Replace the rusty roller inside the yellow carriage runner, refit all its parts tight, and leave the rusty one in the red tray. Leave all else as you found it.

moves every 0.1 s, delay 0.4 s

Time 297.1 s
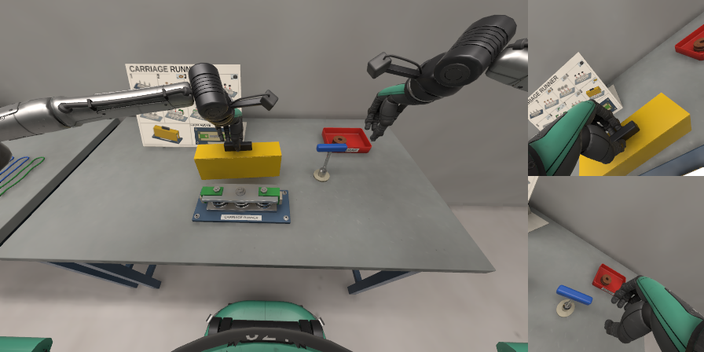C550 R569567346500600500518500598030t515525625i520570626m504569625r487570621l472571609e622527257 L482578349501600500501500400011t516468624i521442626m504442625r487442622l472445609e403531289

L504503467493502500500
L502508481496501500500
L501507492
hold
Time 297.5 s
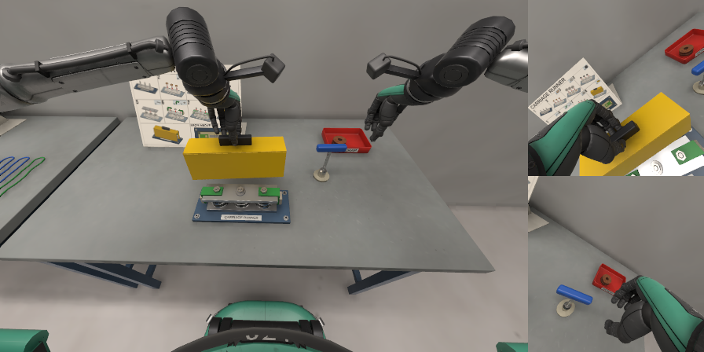C549 R569567346500600500518500598030t515525625i520570626m504569625r487570621l472571609e622528257 L483565334500600491498491400011t516468624i521442626m504442625r487442622l472445609e401525288

L500499499499500500500
hold
hold
L499504501501504498500
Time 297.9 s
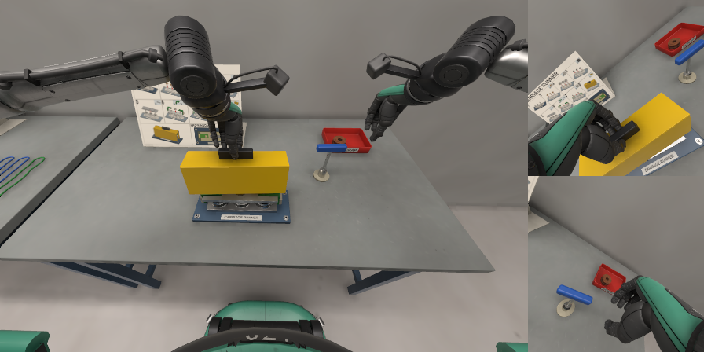C549 R569567346500600500518500598030t515525625i520570626m504569625r487570621l472571609e622528257 L484568329500599487497487401011t516468624i521442626m504442625r487442622l472445609e401526287

L499509502502507497500
L499511501501505497500
L500510500
L500509499
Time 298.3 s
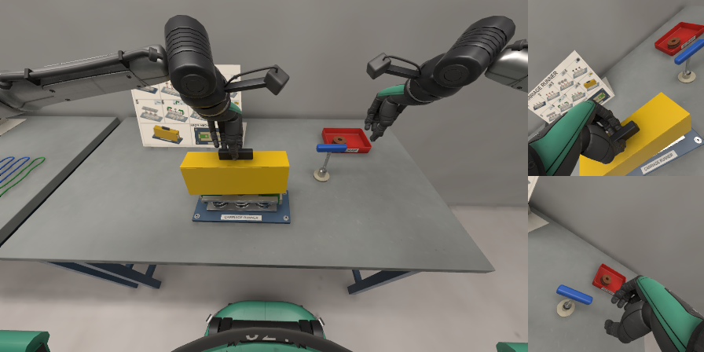C549 R569567346500600500518500598030t515525625i520570626m504569625r487570621l472571609e622528257 L484568328500599487497487401011t516468624i521442626m504442625r487443622l472445609e401526288

L500507499t499483495m501504499
L500504497
L500501495
L500499494
